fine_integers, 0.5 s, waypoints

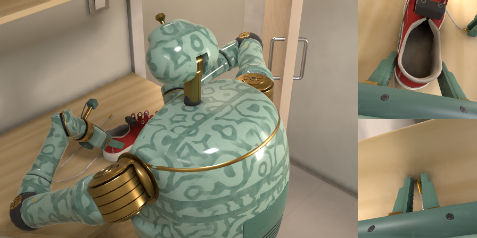R 317 -216 14, 0 0 -100, 8 100 0, 15. L 464 -82 59, -5 -74 -67, -100 7 -1, 63. Base. Camera -557 746 1041, 55 -61 -57, -75 -66 -1
31704,-21553,1378,1267,31378,74,1456,46374,-8161,5937,16579,-17756,7452,6346,0,0,0

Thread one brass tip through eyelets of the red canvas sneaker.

33509,-21654,1374,1248,31380,90,1257,46391,-8166,5946,16589,-17740,7467,5362,-2,-6,-1
